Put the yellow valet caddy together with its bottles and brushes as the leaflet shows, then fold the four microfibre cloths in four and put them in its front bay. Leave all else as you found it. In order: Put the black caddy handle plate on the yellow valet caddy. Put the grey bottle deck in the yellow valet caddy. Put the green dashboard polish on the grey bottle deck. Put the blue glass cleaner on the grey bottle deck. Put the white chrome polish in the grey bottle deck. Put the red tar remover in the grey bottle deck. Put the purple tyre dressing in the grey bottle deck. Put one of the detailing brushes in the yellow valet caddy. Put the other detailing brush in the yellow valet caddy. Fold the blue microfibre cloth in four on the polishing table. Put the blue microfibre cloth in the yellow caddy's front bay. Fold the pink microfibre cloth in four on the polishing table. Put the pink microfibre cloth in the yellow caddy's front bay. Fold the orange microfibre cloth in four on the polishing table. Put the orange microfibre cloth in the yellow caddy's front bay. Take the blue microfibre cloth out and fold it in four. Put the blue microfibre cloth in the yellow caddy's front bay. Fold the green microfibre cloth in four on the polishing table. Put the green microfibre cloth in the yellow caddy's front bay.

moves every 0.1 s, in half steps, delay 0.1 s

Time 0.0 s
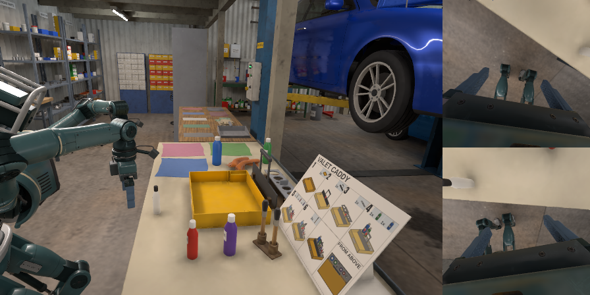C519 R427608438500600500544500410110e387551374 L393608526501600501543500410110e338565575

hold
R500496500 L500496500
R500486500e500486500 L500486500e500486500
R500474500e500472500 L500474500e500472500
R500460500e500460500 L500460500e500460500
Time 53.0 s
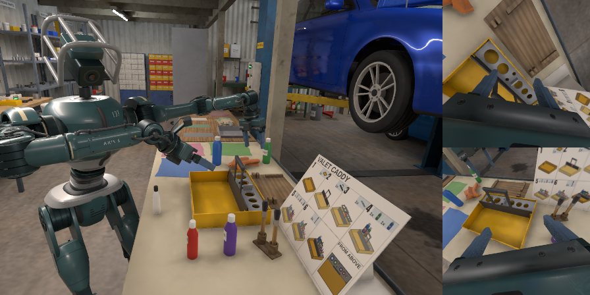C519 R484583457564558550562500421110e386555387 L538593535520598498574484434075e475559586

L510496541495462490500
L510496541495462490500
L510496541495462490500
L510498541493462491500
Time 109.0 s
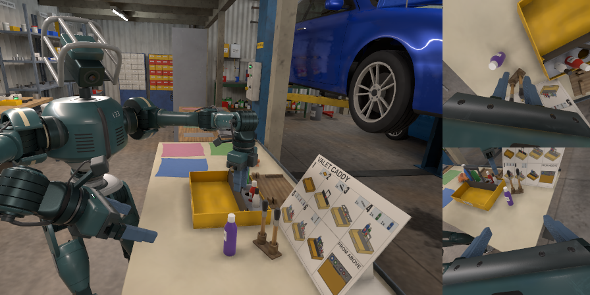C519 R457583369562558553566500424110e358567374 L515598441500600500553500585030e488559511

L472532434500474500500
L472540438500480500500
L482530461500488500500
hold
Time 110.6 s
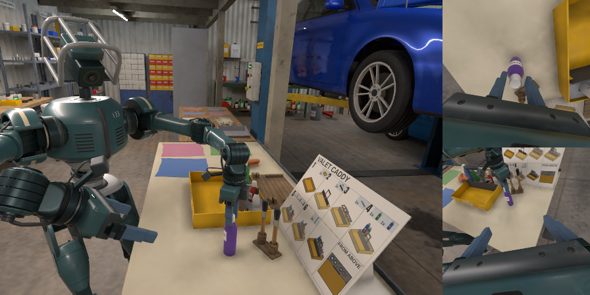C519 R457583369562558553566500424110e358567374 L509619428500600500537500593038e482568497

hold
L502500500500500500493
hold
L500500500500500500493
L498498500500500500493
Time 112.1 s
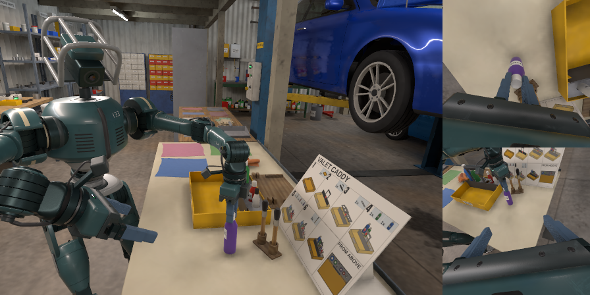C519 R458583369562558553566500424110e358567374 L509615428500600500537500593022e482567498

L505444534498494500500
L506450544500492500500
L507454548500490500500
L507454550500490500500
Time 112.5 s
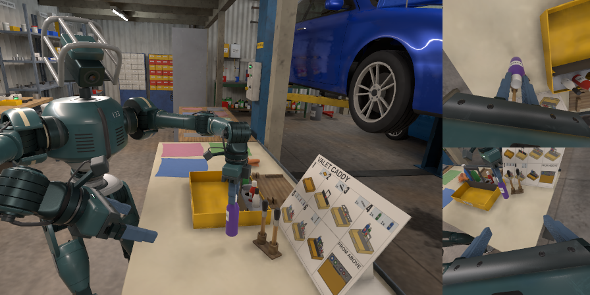C519 R458583369562558553566500424110e358567374 L510604435500600500533500594022e485562504

L507454552500490500500
L507452552502490500500
L507456550502490502500
L509460551500490502500e508476547
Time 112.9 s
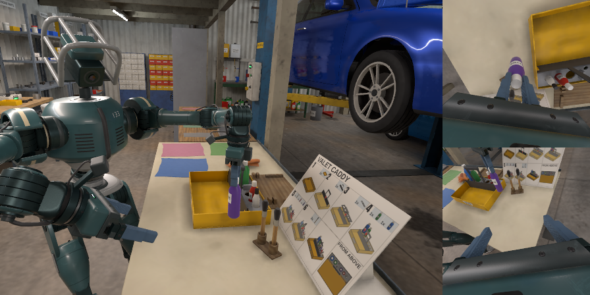C519 R457583369562558553566500424110e358567374 L512594446501600500526500597022e489558514

L511464555500490500500e507470556
L516470559500488500500e507476554
L516474559500486500500e505484552
L518478561500486500500e503478552
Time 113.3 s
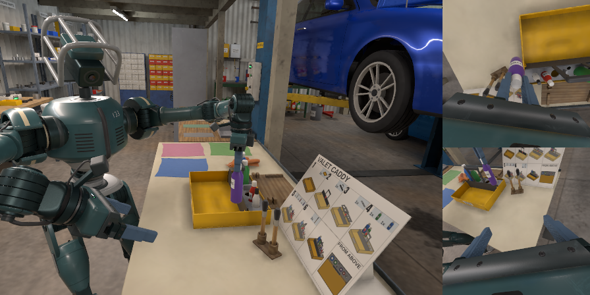C519 R457583369562558553566500424110e358567374 L514587458500600500518500598022e491553525

L518478561500486500500e501480552
L518476563500486500500e499484552
L518478561500486500500
L526480558500484500500
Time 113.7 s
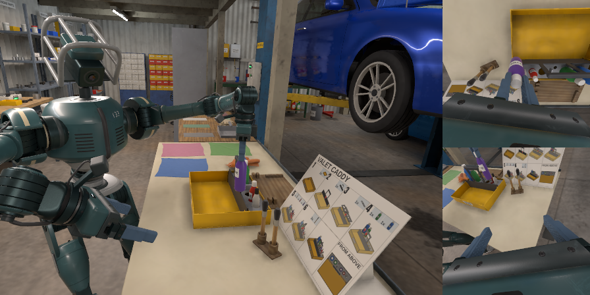C519 R457583369562558553566500424110e358567374 L518583471500600499508501600022e491550536

L533486553502482500500
L543492548502480500500e494486525
L549496546500480500500e496486518
L549496546500480500500e497492514
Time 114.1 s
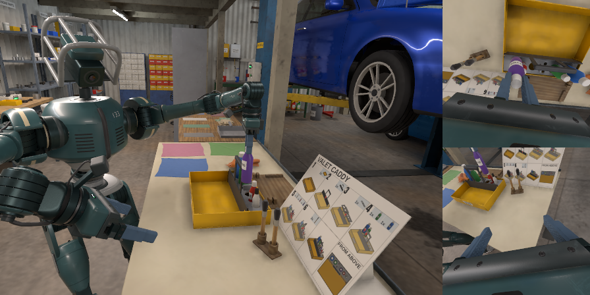C519 R457583369562558553566500424110e358567374 L525580481500600500494500600022e490548543

L545498548500482500500
L527500556500488500500
L510502561
L500508564
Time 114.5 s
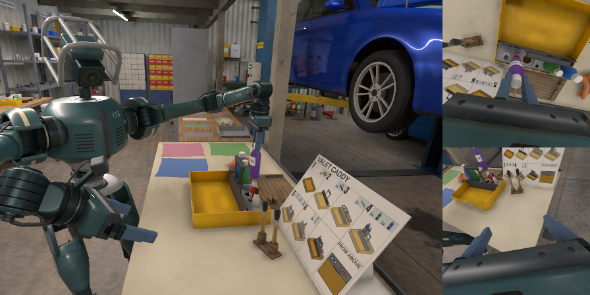C519 R457583369562558553566500424110e358567374 L533580492500600500484500599022e490548548

L497518558
L496536545
L495552531
L495562515
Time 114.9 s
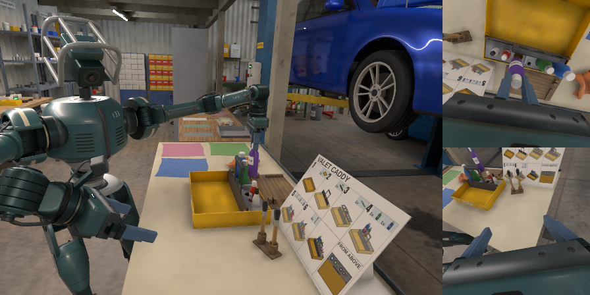C519 R457583369562558553566500424110e358567374 L533586503500600499484501599022e488551559

L498564504
L498566500
L498564502
L500540502
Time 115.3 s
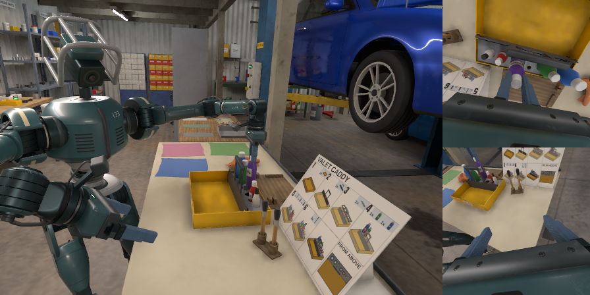C519 R457583369562558553566500424110e358567374 L532599504500600500484500599022e488556563

L500514500
hold
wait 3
L498502500
L498508500
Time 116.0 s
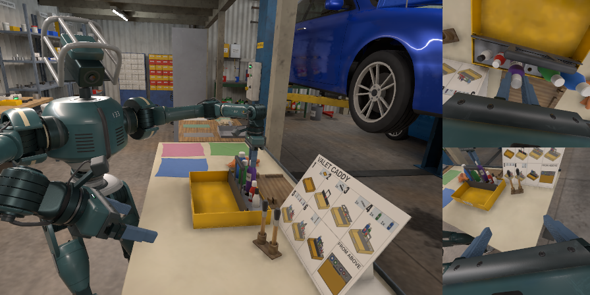C519 R457583369562558553566500424110e358567374 L532603504500600500484500599022e487558564

L498512500
L498512500
L498512500
L500512500
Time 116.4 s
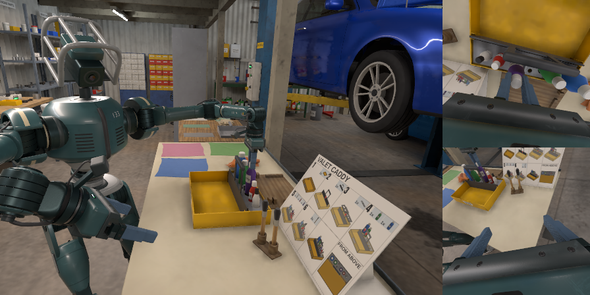C519 R457583369562558553566500424110e358567374 L532605504500600500484500599022e487559564

L500510500
L500510500
L500510500
L500512500
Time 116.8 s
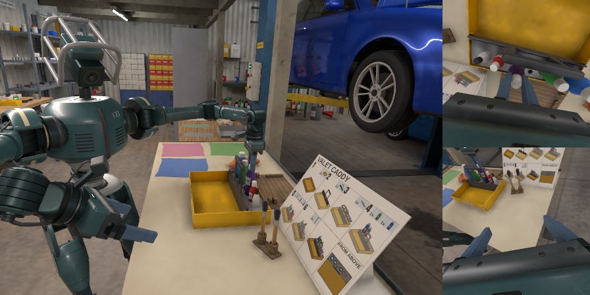C519 R457583369562558553566500424110e358567374 L532608504500600500484500599022e487560564

L500512500
L500512500
L500510500
L500510500
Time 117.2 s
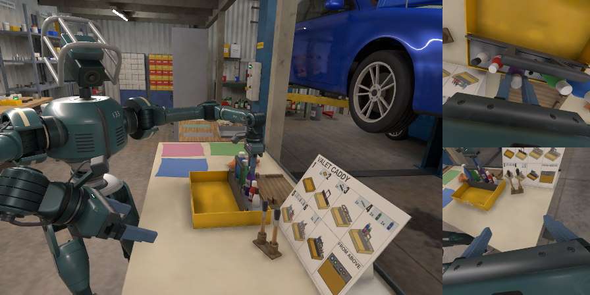C519 R457583369562558553566500424110e358567374 L532610504500600500484500599022e487561565

L500512500
L500512502
L500512502
L500510500
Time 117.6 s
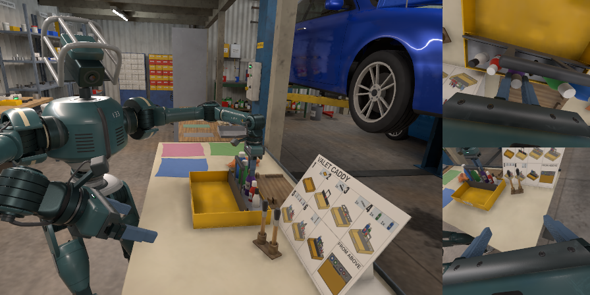C519 R457583369562558553566500424110e358567374 L532613504500600500484500599022e487561565

L500510500
L500512500
L500512500
L500510500
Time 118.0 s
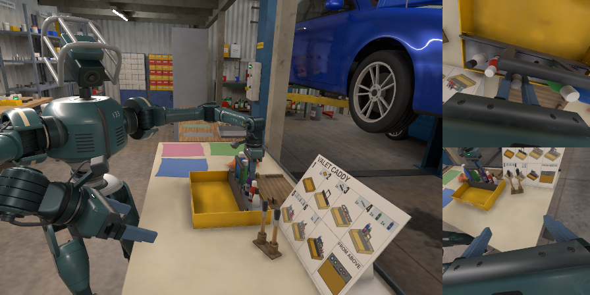C519 R457583369562558553566500424110e358567374 L532616504500600500484500599022e487562565

L500510498
L498512500
L498510500
L500500500
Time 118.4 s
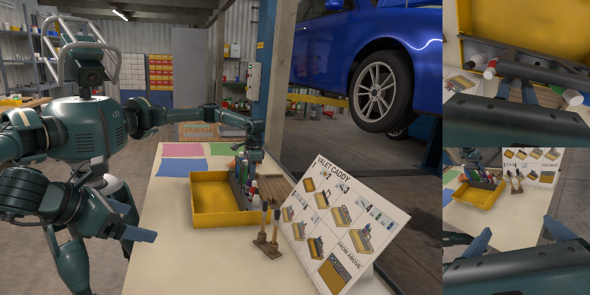C519 R457583369562558553566500424110e358567374 L532617504500600500484500599022e487563565

hold
hold
hold
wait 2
L500500500500500500512
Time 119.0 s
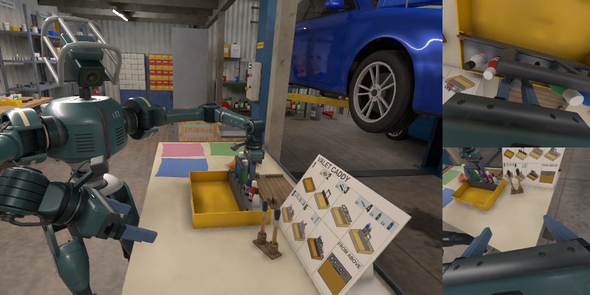C519 R457583369562558553566500424110e358567374 L532617504500600500484500599022e487563565

hold
hold
hold
hold
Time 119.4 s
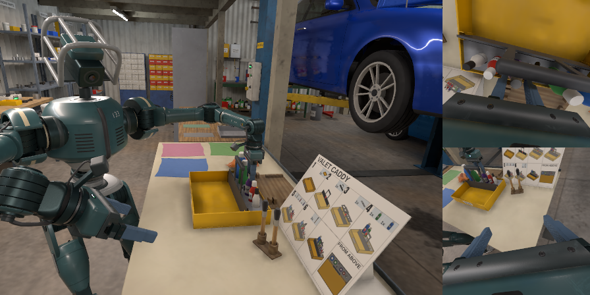C519 R457583369562558553566500424110e358567374 L532617504500600500484500599034e487563565

hold
hold
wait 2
L500472500
L500444500
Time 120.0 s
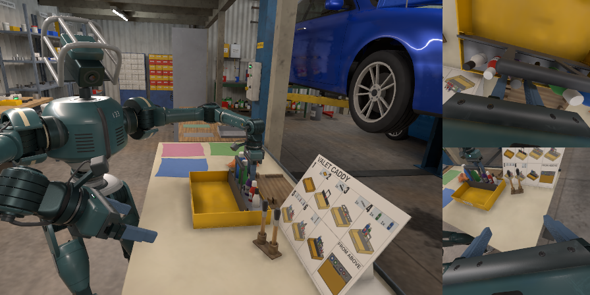C519 R457583369562558553566500424110e358567374 L532617504500600500484500599034e487563565

L500428498
L498430496
L497432490
L497438484
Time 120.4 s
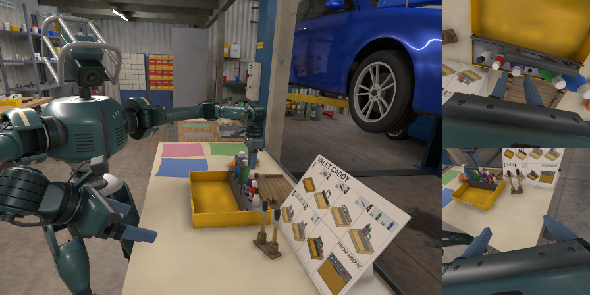C519 R457583369562558553566500424110e358567374 L531603504500600500484500599034e487559564

L497460486
hold
hold
hold
hold
